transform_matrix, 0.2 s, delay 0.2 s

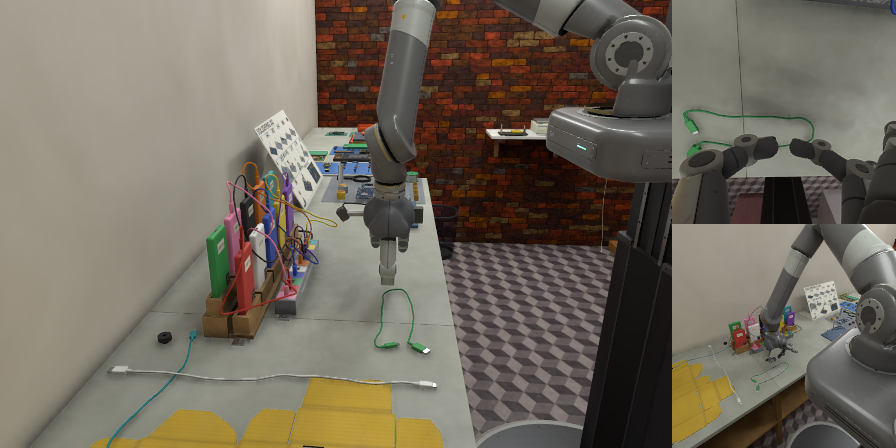R 473 -16 869, -1 -7 -100, -12 -99 7, 13, tips 0 -19 158, 30 125 157, 0 17 160, -30 118 163. Base. Camera 583 951 1338, 0 -94 -34, -100 1 -1
matrix: 0.992 -0.123 -0.008 0.473 -0.124 -0.990 -0.067 -0.016 0.000 0.068 -0.998 0.869; gripper: 0.013; thumb: 0.000 -0.019 0.158; index: 0.030 0.125 0.157; middle: 0.000 0.017 0.160; ring: -0.030 0.118 0.163
base: 0.000 0.000 0.000

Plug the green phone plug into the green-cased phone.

matrix: 0.992 -0.122 -0.009 0.481 -0.123 -0.990 -0.066 -0.002 -0.001 0.066 -0.998 0.875; gripper: 0.012; thumb: 0.000 -0.020 0.158; ring: -0.030 0.124 0.156
